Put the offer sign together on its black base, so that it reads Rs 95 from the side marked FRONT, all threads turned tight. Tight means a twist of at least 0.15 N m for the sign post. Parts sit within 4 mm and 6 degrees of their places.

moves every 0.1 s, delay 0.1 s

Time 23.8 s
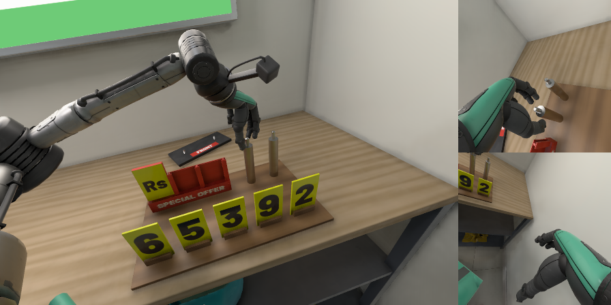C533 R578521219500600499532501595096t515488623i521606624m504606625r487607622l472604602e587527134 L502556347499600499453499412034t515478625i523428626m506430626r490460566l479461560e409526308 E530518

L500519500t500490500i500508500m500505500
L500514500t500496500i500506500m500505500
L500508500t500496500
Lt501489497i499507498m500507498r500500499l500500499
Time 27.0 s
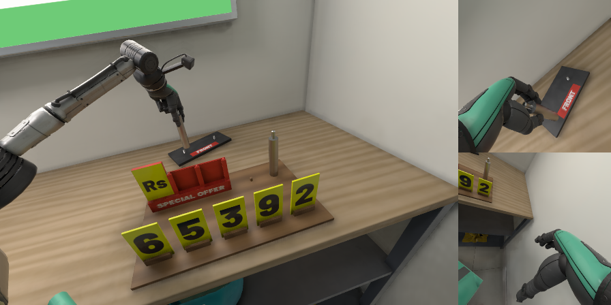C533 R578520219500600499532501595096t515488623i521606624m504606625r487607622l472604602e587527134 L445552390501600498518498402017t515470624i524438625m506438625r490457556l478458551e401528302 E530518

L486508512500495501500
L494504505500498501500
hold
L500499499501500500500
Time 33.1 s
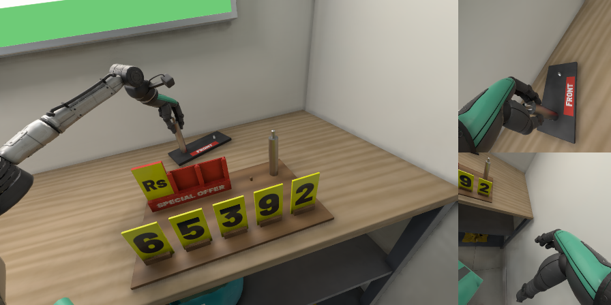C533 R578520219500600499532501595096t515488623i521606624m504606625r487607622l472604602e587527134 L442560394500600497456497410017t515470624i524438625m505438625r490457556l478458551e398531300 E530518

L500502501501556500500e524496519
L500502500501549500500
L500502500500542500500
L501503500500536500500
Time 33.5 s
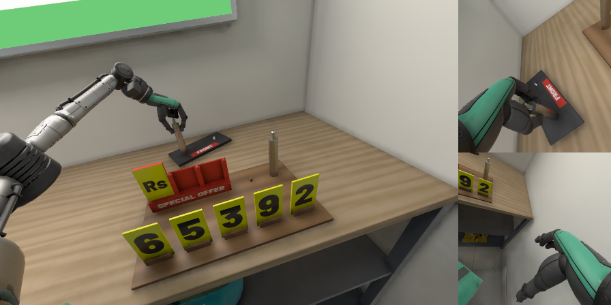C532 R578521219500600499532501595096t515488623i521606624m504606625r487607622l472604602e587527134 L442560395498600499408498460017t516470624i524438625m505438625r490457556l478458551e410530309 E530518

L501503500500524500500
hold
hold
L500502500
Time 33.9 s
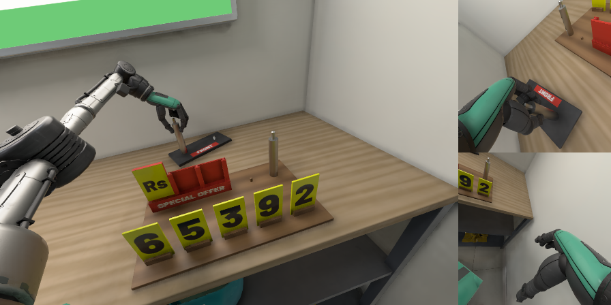C532 R578521219500600499532501595096t515488623i521606624m504606625r487607622l472604602e587527134 L442560395499600499402499480017t516470624i524438625m505439625r490457556l478458551e419528313 E530518

L500503500t500485495i498508497
Lt500494499i499503499m500502499
L500503501500498500500t500501500i500499500m500499500
L500502501500491500500i500499500
L500501501500482500500t500501500i500498500m500498500
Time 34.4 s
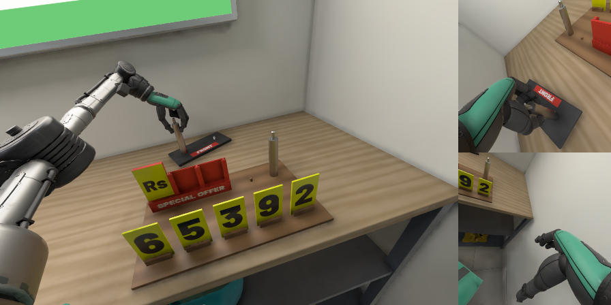C532 R578521219500600499532501595096t515488623i521606624m504606625r487607622l472604602e587527134 L442560395499600499403498478020t516472624i524437625m505438625r490457556l478458551e417529312 E530518

L499500501499468500500t500501500i500498500m500497500e460504478
L499498500499456500500t500504500i500494500m500494500r500501501l500500501
L499499499500450499500t500505500i500494500m500494500r500502504l500501504
L500498499501448499500t500502500i500496500m501496500r500501503l500501503
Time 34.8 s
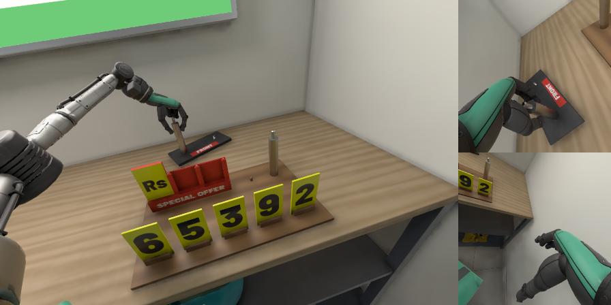C533 R578520219500600499532501595096t515488623i521606624m504606625r487607622l472604602e587527134 L442560394498600497425497434027t515475624i524433625m505433625r490457556l478458551e401530303 E530518

L500499500500448499500r500502506l501502505
L501499500500448499500r500501504l500501503
L501499500500448500500r500500504l500500503
L501500500500448500500r500500502l500500502e513492511
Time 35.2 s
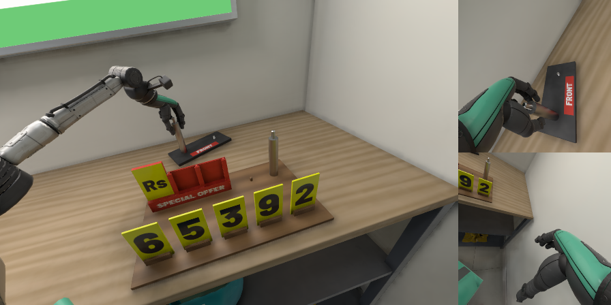C533 R578520219500600499532501595096t515488623i521606624m504606625r487607622l472604602e587527134 L442560394501600498489498401031t515476624i524430625m506431625r490459563l478460557e398531300 E530518

L501500500499448500500r500500502
L500500500499447500500r500500502l501500501
L501500500499447500500r500500502l501500501
L501501499499447500500e541490522
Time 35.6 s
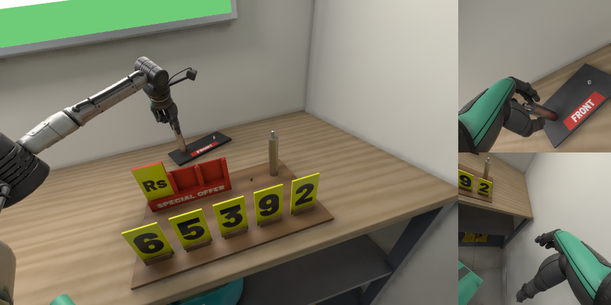C533 R578520219500600499532501595096t515488623i521606624m504606625r487607622l472604602e587527134 L442560395503600499559498419031t515476624i524430625m506431625r490459565l479460558e409527308 E530518

L501501499498448500500l500501501
L501500499498448500500
L501501498498454500500
L501502498498460500500e552495512
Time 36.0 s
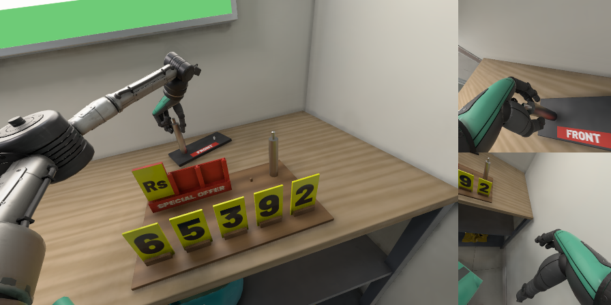C532 R578521219500600499532501595096t515488623i521606624m504606625r487607622l472604602e587527134 L442560395503600501598498479031t515476624i524430625m506431625r490459566l479461560e428525316 E530518

L501502498498466500500e554492508
L501499499499478501500
L501498499500491501500
hold
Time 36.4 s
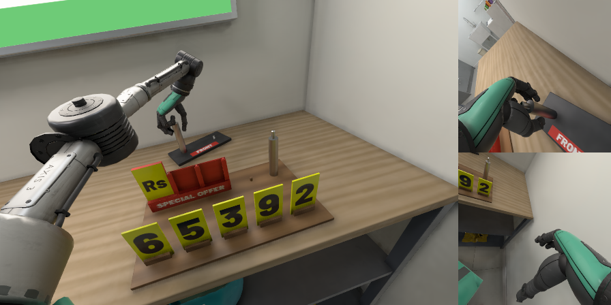C533 R578520219500600499532501595096t515488623i521606624m504606625r487607622l472604602e587527134 L442560395502600501598498519031t515476624i524430625m506431625r490459566l479461560e444523318 E530518

L499500499500500500500
hold
Lt500498500i500502500m500501500
Lt500493500i500507500m500507500
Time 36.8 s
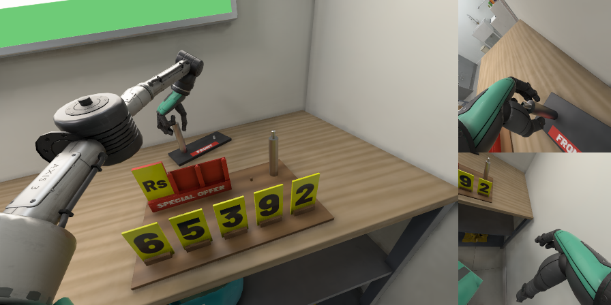C533 R578520219500600499532501595096t515488623i521606624m504606625r487607622l472604602e587527134 L442560394502600501598498520031t515476624i524430625m506431625r490459566l479461560e444523318 E530518

Lt500491500i500509500m500508500
Lt500494499i500503500m500502500r500500499l500500499
Lt501486496i499506498m500504498r500500497l501499498
Lt502476491i498510496m499509496l501500497
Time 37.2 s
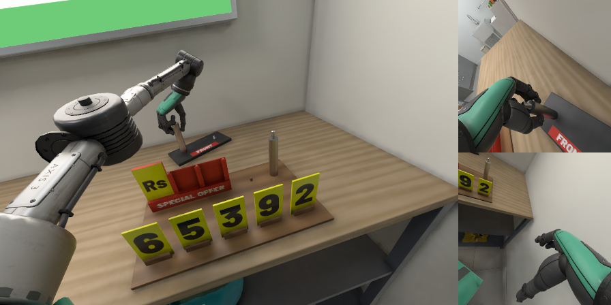C533 R578520219500600499532501595096t515488623i521606624m504606625r487607622l472604602e587527134 L442560394502600501598498520020t515471624i524435626m506436625r490459566l478461559e444523318 E530518

L500500500500501500500t502476490i498512495m499510495r500500497l501499497
L500499501500512500500t503475490i498515495m499512495r500500497
L499498500501525500500r500500497l500500498e456495494
L499497500501533500500t503476491r500500497l500500498
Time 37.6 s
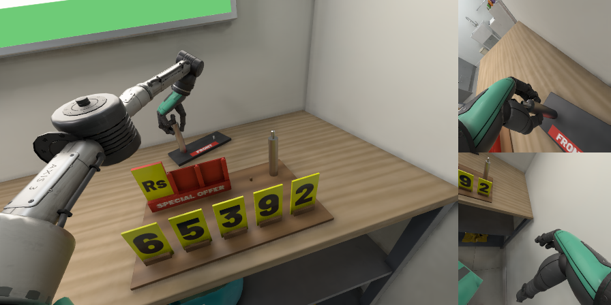C533 R578520219500600499532501595096t515488623i521606624m504606625r487607622l472604602e587527134 L442560395501600501600499509017t515468623i524436625m505437624r490459562l479460556e435522317 E530518

L499497501501540500500r500500497l500500498
L499497501501548500500
L499497501501554500500t504475490i497513496r500499497l500499498e446503479
L499496501501556500500
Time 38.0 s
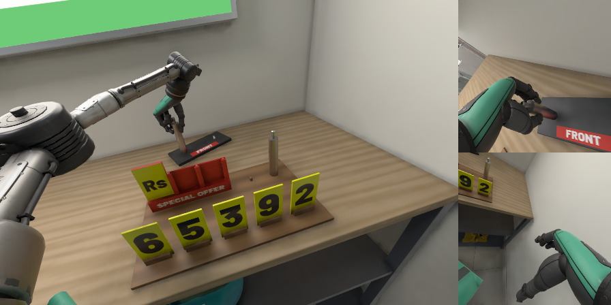C533 R578520219500600499532501595096t515488623i521606624m504606625r487607622l472604602e587527134 L442561394501600500587499451016t514468624i524437625m505437624r490459559l479460553e414523310 E530518

L499496501501556500500
L499496502501555500500r499499499l500499499
L499496502501555500500
L499496502501556500500
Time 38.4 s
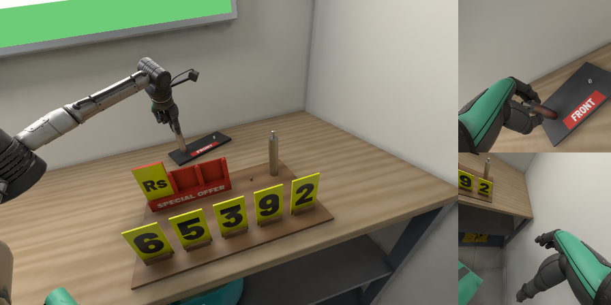C533 R578520219500600499532501595096t515488623i521606624m504606625r487607622l472604602e587527134 L442561394500600497527497404017t515469624i523437625m505438624r490458556l478459551e400528301 E530518

L499496502501556499500e489503492
L500496502501555499500
L500496502502555499500
L501497501502555499500t501474490m501509496r500499499
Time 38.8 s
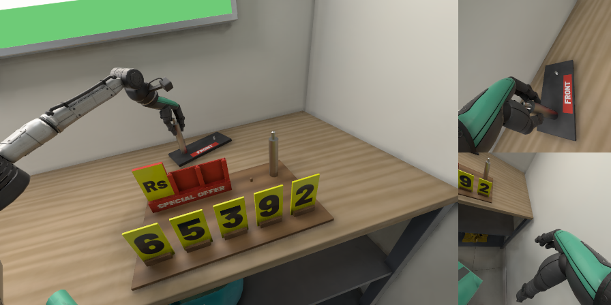C532 R578521219500600499532501595096t515488623i521606624m504606625r487607622l472604602e587528134 L442562394499600496451496413017t517469624i523437625m505439624r490458556l478458551e400529301 E530518

L501497501501550499500
L501497501501543499500
L502498500501538499500
L502498500501527499500t499474490
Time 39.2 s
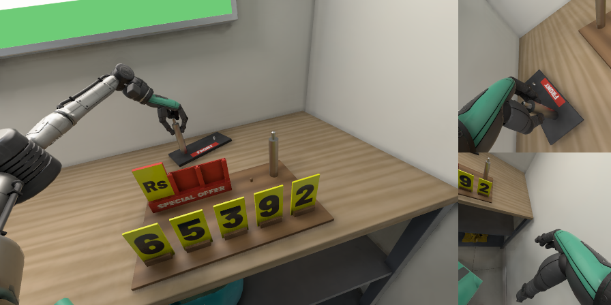C532 R578521219500600499532501595096t515488623i521606624m504606625r487607622l472604602e587528134 L442561395498600498407498463017t517469624i524436625m506438624r490457556l478458551e413528310 E530518

L502498500500514500500
hold
hold
Lt500475491
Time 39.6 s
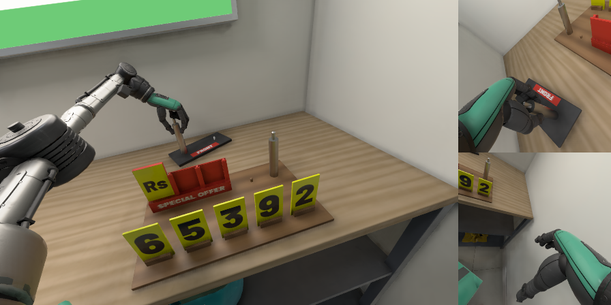C532 R578521219500600499532501595096t515488623i521606624m504606625r487607622l472604602e587528134 L442561395498600499402498480017t516469624i524437625m506438624r490457556l478458551e420527313 E530518

L501498500500499500500t500488496i499506498m500505498
L501498500500497500500t501500500i500499500m500500501
L501497500500490499500t500501500m500499500e480499490
L501497500500480499500t500501500i500498500m500498500
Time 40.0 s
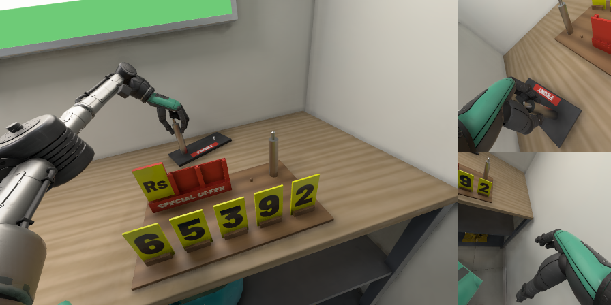C532 R578521219500600499532501595096t515488623i521606624m504606625r487607622l472604602e587528134 L442561395498600499403497477020t516471624i524436625m506437625r490457556l478458551e416527312 E530518

L499498500500467500500t500500499i500498500m500497499
L499498500500455500500t500502500i500496500m500496500
L499498499500449499500t500504500i500496500m500495500r500501502l500500502
L500498499501448499500r500502506l500501504
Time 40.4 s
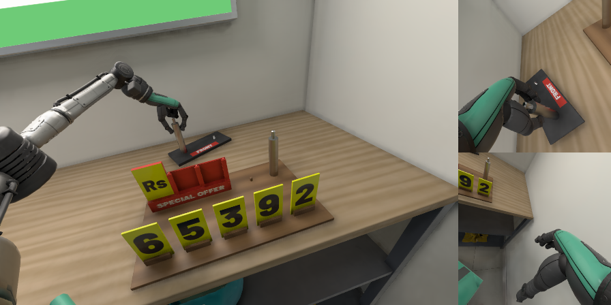C533 R578520219500600499532501595096t515488623i521606624m504606625r487607622l472604602e587527134 L442560394498600497427497432025t515473624i524432625m506434625r490457556l478458551e401529302 E530518

L501499500500448499500r500501505l501503504
L501500500500448499500m500499501r500501503l501502505
L501500500500448499500r500502503l500500503e505493504
L501500500500448500500r500502503l500500503
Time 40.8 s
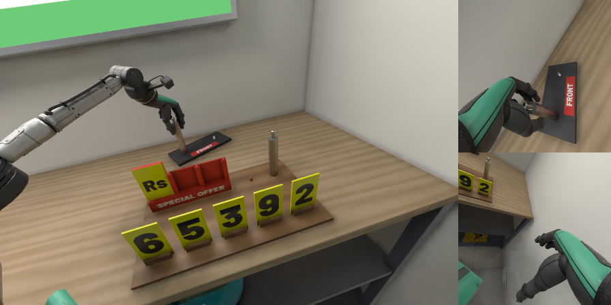C533 R578521219500600499532501595096t515488623i521606624m504606625r487607622l472604602e587527134 L442560394501600498491498400031t515476624i524430625m506430625r490459561l479461557e398528300 E530518

L501499500499448500500r500501503
L500501500499448500500e530488521
L501501500499447500500l501500501
L501500499499447500500r500499501
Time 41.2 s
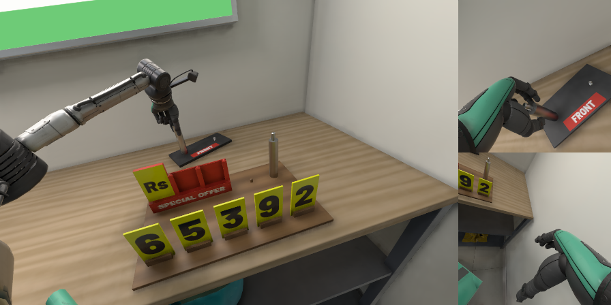C532 R578521219500600499532501595096t515488623i521606624m504606625r487607622l472604602e587528134 L442561395503600500560498420031t515476624i524430625m506430626r490461565l478461559e409525307 E530518

L501501498498447500500r500499501e549490522
L501501499498449500500r500499501
L501501499498455500500
L502501498498461500500
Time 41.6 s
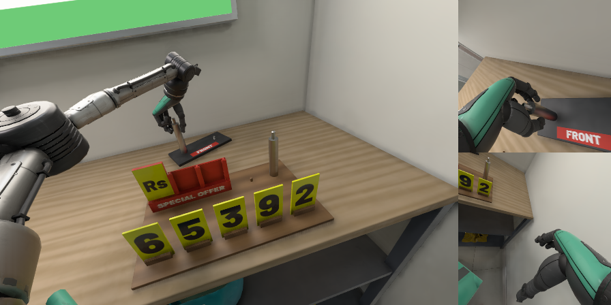C533 R578521219500600499532501595096t515488623i521606624m504606625r487607622l472604602e587527134 L442560395502600502598498481031t515476624i524430625m506430626r490460566l479461560e429521315 E530518

L500501498498466500500
L501501498499479500500
L501501498500492500500
hold
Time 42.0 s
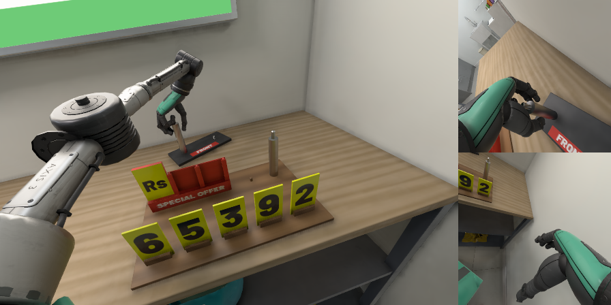C533 R578521219500600499532501595096t515488623i521606624m504606625r487607622l472604602e587527134 L442560395502600501598498520031t515476624i524430625m506430626r490460566l479461560e443523318 E530518

hold
Lt500498500i500503500m500503500
Lt500492500i500508500m500509500
Lt500493500i500506500m500506500
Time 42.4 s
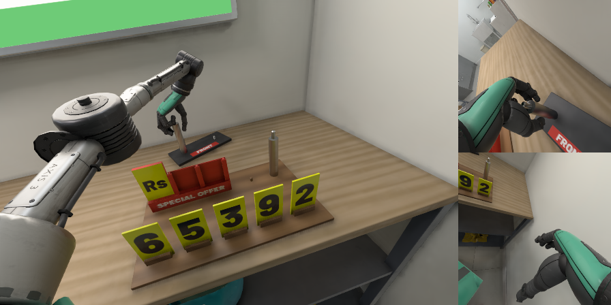C533 R578521219500600499532501595096t515488623i521606624m504606625r487607622l472604602e587527134 L442560394502600501598498520029t515475624i524432625m506432626r490460566l479461560e443523318 E530518

Lt500492498i499504499m500504498r500500499l500500499
Lt501485495i499507497m500506496r500500497l500500497
Lt502476491i498512496m500511495
L500499500500502500500t503476491i498512496r500500497l501500497
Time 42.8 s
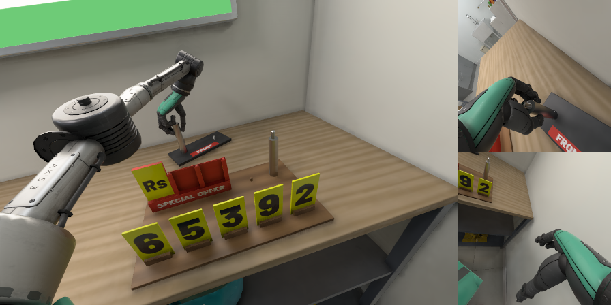C533 R578521219500600499532501595096t515488623i521606624m504606625r487607622l472604602e587527134 L442561394502600501598498520018t515469624i524436625m506437624r490460564l479461558e443523318 E530518

L499498501500513500500t503475491i498514496m500512496r500500497l501499498
L499497501500526500500m500512495l501499498e459493493
L499497501501534500500r500500497l500500498
L499497501501541500500l500500498
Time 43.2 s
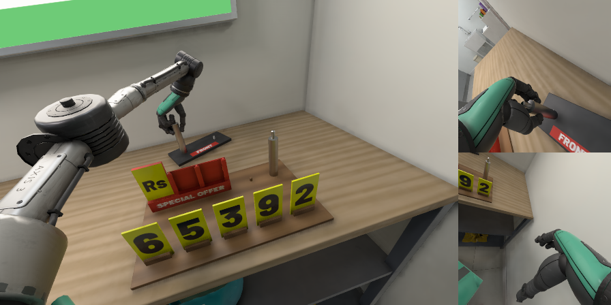C533 R578521219500600499532501595096t515488623i521606624m504606625r487607622l472604602e587527134 L442561394502600500600498496017t515469624i524437625m506437625r490460561l479460555e430521315 E530518

L499497501501549500500t504475490r500499497l500500498
L499496501501554500500
L499496502501556500500i498512496m499512495l500499498e453508478
L500496502501556500500r499499498e459509477
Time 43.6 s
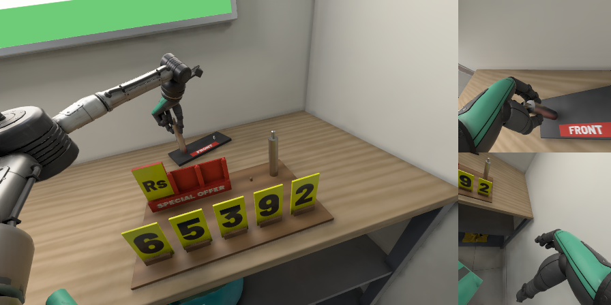C533 R578521219500600499532501595096t515488623i521606624m504606625r487607622l472604602e587527134 L442561394502600498574498433017t515469624i524437625m507438625r490459558l479460553e409524307 E530518

L500496501502556500500e466511479
L500496501502556500500e473512482
L500495502501556500500t504474490m500510495r500498499l500499500e482509487
L500495502501555499500e490505493
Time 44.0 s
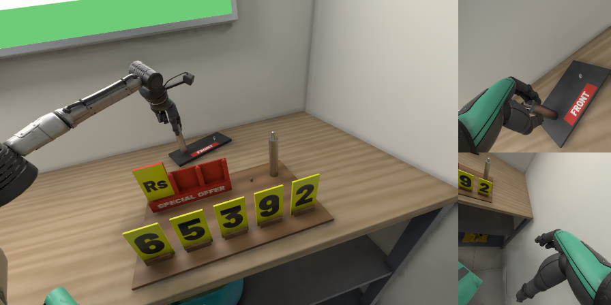C533 R578521219500600499532501595096t515488623i521606624m504606625r487607622l472604602e587527134 L442562394500600497505497400017t515469624i524437625m506438625r490458556l478459551e399528300 E530518

L500496501502555499500e499501501
L500496501502555499500
L501496501501555499500
L502496500501550499500
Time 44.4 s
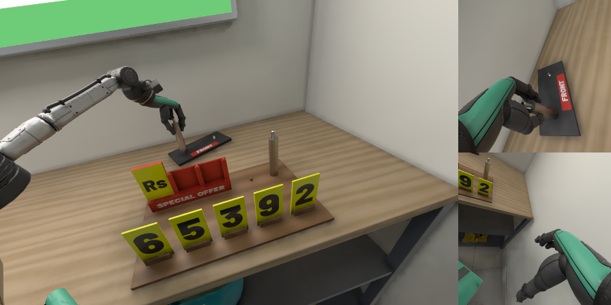C533 R578520219500600499532501595096t515488623i521606624m504606625r487607622l472604602e587527134 L442561394498600497434497425017t517469624i524437625m506438625r490457556l478458551e402528303 E530518

L502497500501543499500
L502497500501537499500
L502497499501526500500t500475490
hold
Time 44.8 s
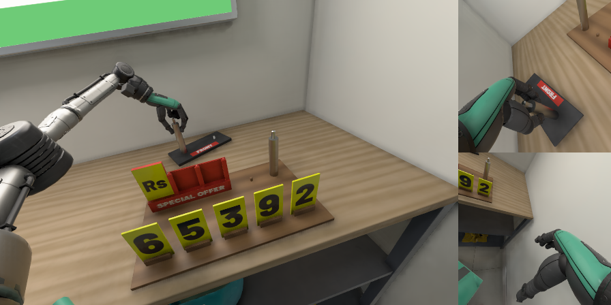C533 R578520219500600499532501595096t515488623i521606624m504606625r487607622l472604602e587527134 L442561395498600498403498474017t517469624i524436625m506439624r490457556l478458551e418527312 E530518

L502497499500504500500
L501497499
hold
Lt501477491m500509496
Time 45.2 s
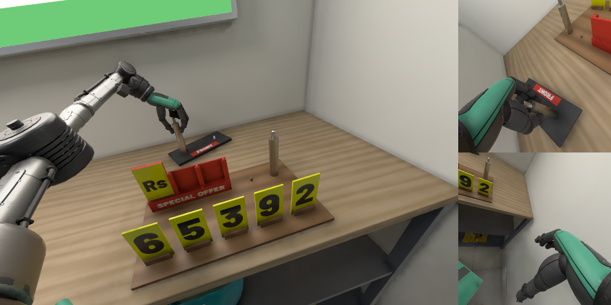C533 R578520219500600499532501595096t515488623i521606624m504606625r487607622l472604602e587527134 L442561395498600499402498480017t516469624i524436625m506438625r490457556l478458551e420526313 E530518

L501497499500499500500t500489497i499506499m500504499
L501497499500498500500t500501500i500499500m500499500
L501497499500492500500
L501497499500484500500t500501500i500498500m500498500
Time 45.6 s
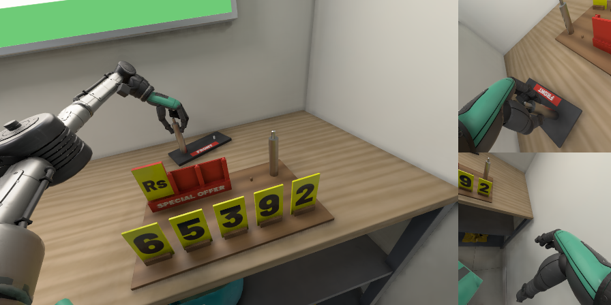C533 R578520219500600499532501595096t515488623i521606624m504606625r487607622l472604602e587527134 L442560395498600498403498476021t516472624i524436626m506437625r490457556l478458551e417527312 E530518

L499498500500471500500t500500499i500497500m500498500e461502480
L498499500500458500500t500502500i500496500m500496500
L499499500500450499500t500504500i500496500m500495500r500502504l501502503
L500498499501448499500r500501504l500501503
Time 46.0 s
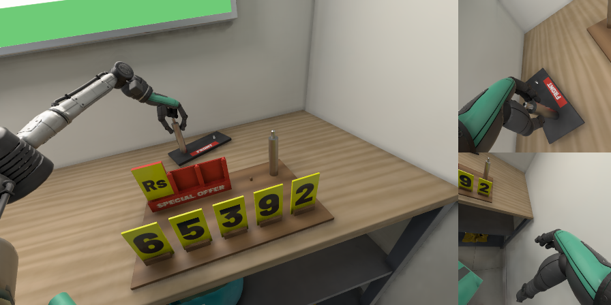C533 R578520219500600499532501595096t515488623i521606624m504606625r487607622l472604602e587527134 L442560394498600497429497429027t516474624i524432626m506433625r490457557l478459552e402528303 E530518

L500499499501448499500t499502500m500497500r500502507l501502505
L500500500500448499500i499500500r500501504l500501503e494498495
L501500500500448499500r500500503
L501499500499448499500r500500502l500500502
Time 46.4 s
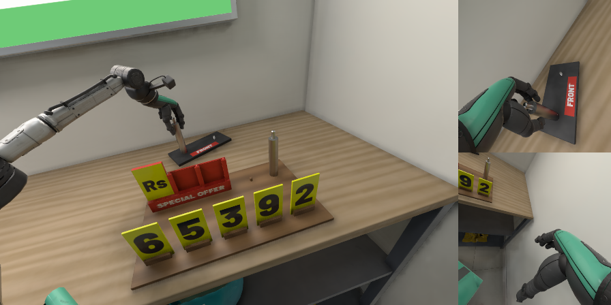C532 R578521219500600499532501595096t515488623i521606624m504606625r487607622l472604602e587528134 L442561395501600498495498400031t515476624i524430626m506430625r490459563l478460556e398528300 E530518

L501500500499448500500r500500502e521489516
L500501500499448500500r500500502
L500500500499447500500r500500502l500500501e534485521
L500502499499447500500
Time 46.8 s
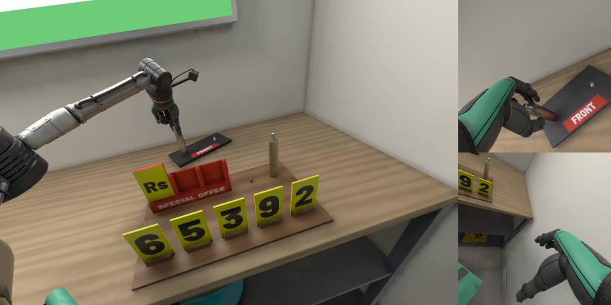C532 R578522219500600499532501595096t515488623i521606624m504606625r487607622l472604602e587528134 L442561395503600500563498423031t515476624i523431626m506430625r490459565l478460558e408525307 E530518

L501500499498447500500r500501501l501500501
L501502499498448500500
L502501499498453500500e555494518
L501502498498460500500
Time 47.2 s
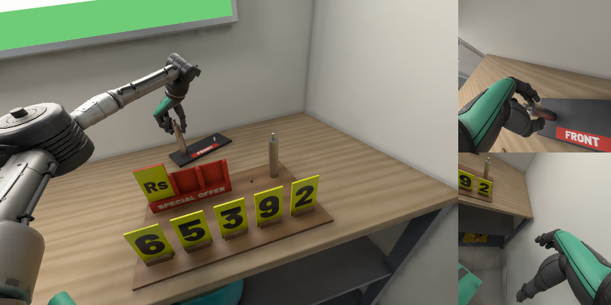C532 R578521219500600499533501595096t515488623i521606624m504606625r487607622l472604602e587528134 L442561395503600501599497484031t515476624i523431626m506430625r490460566l479460559e428522315 E530518

L500500498499465500500
L501500498499475500500
L501501498499487500500
L500500499
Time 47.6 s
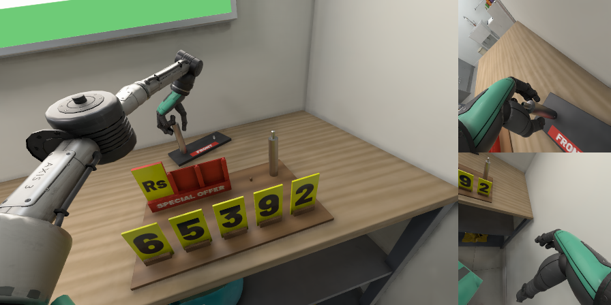C533 R578521219500600499532501595096t515488623i521606624m504606625r487607622l472604602e587527134 L442560395502600502598497520031t515476624i523431626m506430625r490460566l479460559e444522318 E530518

hold
Li500501499
Lt500494500i500507499m500505500
Lt500489500i500511500m500511500
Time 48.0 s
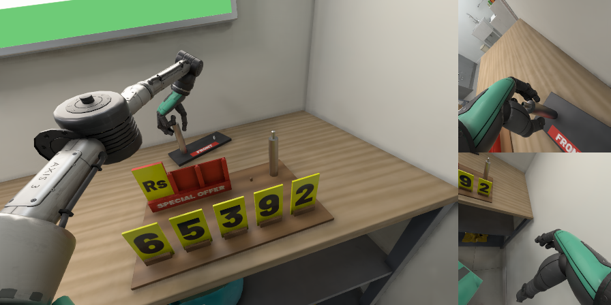C533 R578521219500600499532501595096t515488623i521606624m504606625r487607622l472604602e587527134 L442560395502600501598498520028t515475624i523433625m506431625r490460566l479460559e444522318 E530518

Lt500496500i500501500m500501500
Lt501490497i499503498m500502498r500500498l500500498
Lt502483494i499506497m500505497r500500497
Lm500506497r500500497l500500497
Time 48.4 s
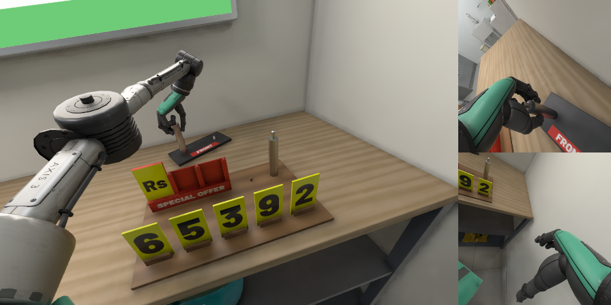C533 R578521219500600499532501595096t515488623i521606624m504606625r487607622l472604602e587527134 L442560395502600501598498520019t515469624i524435625m506435624r490460565l479460558e444522318 E530518

L499499500500509501500t502484495i499511498m499508498r500500497
L499498500500522501500r500500497l501499498
L499498500501531500500i498511497m500508497r500500497l501499498
L499498501501538499500t502479493i498512496m500509496r500500497l500499498
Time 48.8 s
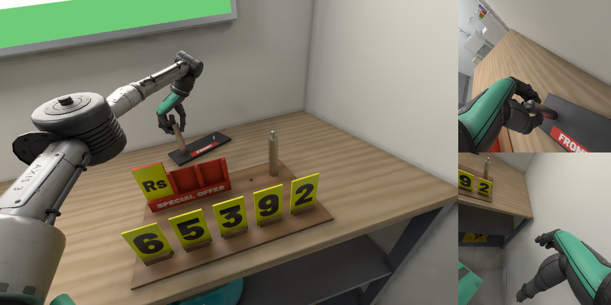C533 R578521219500600499532501595096t515488623i521606624m504606625r487607622l472604602e587527134 L442561394501600501600499495018t515469624i524436625m506437624r490460561l479460555e432521316 E530518

L499497501501546500500t502476491i498513495m500510495r500500497l500500498e447499484
L499497501501552500500t503475490l500500498
L499497501501555500500m500510496r500499498l500499498
L499496501501555500500
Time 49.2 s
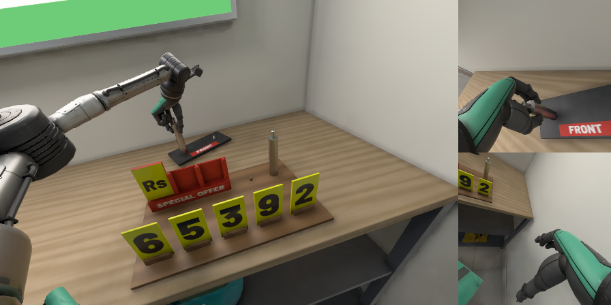C533 R578520219500600499532501595096t515488623i521606624m504606625r487607622l472604602e587527134 L442561394502600499573498432017t514469624i524437625m506437624r490460558l479459552e411523308 E530518

L499496502501555500500e465511477
L499496502501556500500r499499499l500500499e472510480
L499496502501556500500e478509485
L499496502502555500500e487507491
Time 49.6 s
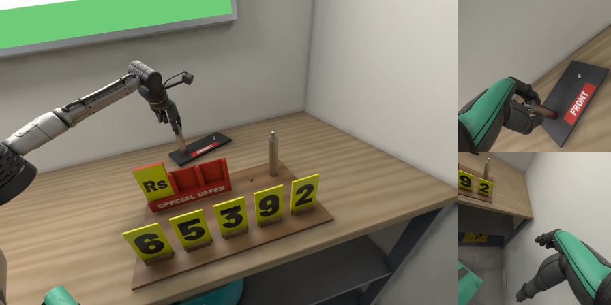C533 R578521219500600499532501595096t515488623i521606624m504606625r487607622l472604602e587528134 L442562394500600496503496400017t516469624i524437625m506438624r490459557l478458551e399528300 E530518

L500496502502555499500r500498499e495504497
L500496502501555499500e506499505
L500496502501555499500
L501496501501552499500
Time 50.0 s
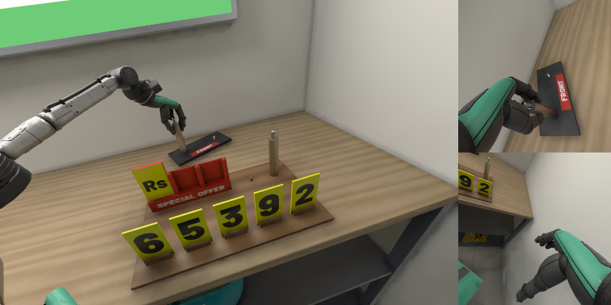C533 R578520219500600499532501595096t515488623i521606624m504606625r487607622l472604602e587527134 L442561394498600497432496427017t517469624i524437625m506438624r490457556l478458551e401528302 E530518

L501497501502545499500
L501497501501539499500
L502498500500531499500t500475491
L502498500500518499500
